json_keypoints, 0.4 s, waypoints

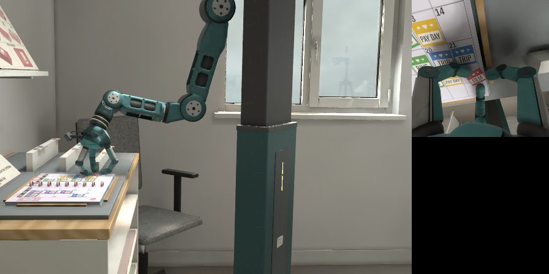R 339 310 881, 3 -3 -100, -9 -100 2, 30, tips 0 -27 137, 16 9 134, -21 12 137. Base. Camera -799 1478 1205, 52 -84 -12, -85 -53 2
{"arm": {"points": [336.0, 313.3, 1001.2, 341.6, 334.9, 880.7, 337.2, 285.5, 881.8], "thumb": [0.0, -26.8, 136.8], "index": [16.3, 9.4, 134.4], "middle": [-20.5, 11.9, 136.9]}, "base": [0.0, 0.0, 0.000]}

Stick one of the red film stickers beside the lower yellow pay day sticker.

{"arm": {"points": [336.8, 313.8, 1005.1, 342.2, 332.3, 884.7, 338.4, 289.3, 885.7], "thumb": [0.0, -23.1, 135.0], "index": [16.8, 9.6, 134.3], "middle": [-16.1, 9.4, 134.3]}}
